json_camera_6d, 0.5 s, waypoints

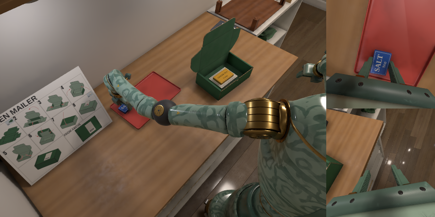R 662 -148 1150, 9 9 99, 98 16 -11, 60. L -180 -14 1205, 9 49 87, 80 49 -35, 44. Base. Camera 989, 0 -59 -81
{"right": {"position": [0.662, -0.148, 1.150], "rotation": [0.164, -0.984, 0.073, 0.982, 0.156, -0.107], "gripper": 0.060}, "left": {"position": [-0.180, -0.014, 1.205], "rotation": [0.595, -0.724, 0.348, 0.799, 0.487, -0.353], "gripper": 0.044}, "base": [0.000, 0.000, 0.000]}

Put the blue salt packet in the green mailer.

{"right": {"position": [0.663, -0.148, 1.150], "rotation": [0.165, -0.984, 0.073, 0.982, 0.156, -0.107], "gripper": 0.060}, "left": {"position": [-0.175, -0.047, 1.159], "rotation": [0.595, -0.724, 0.348, 0.799, 0.487, -0.352], "gripper": 0.034}, "base": [0.000, 0.000, 0.000]}
